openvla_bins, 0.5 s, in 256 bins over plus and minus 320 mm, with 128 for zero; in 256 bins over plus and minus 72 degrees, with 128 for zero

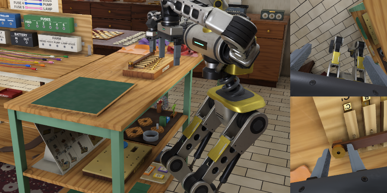R 49 -299 2303, -1 94 35, -43 31 -84, 36. L 86 -140 1317, -1 94 35, -38 -33 86, 110. Base. Camera 1371, 1 -94 -35

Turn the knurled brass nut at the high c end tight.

129 118 120 128 122 126 84 128 128 128 128 128 128 255 128 128 128
